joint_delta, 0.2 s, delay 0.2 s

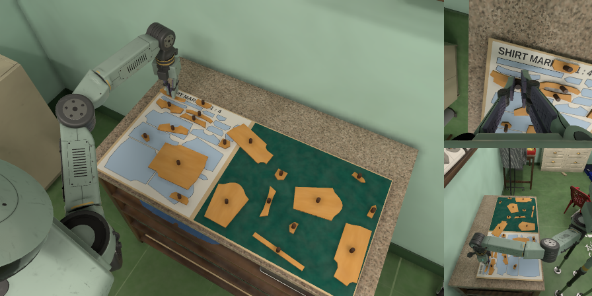R joints -55 109 102 60 67 90 -23, 812 276 75, 0 0 -100, 34 -94 0, 11. Torso joints 618. Base. Camera 209 -412 1042, 44 33 -84, 59 -81 -2

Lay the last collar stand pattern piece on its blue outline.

R503496503496501499491489 B500500500
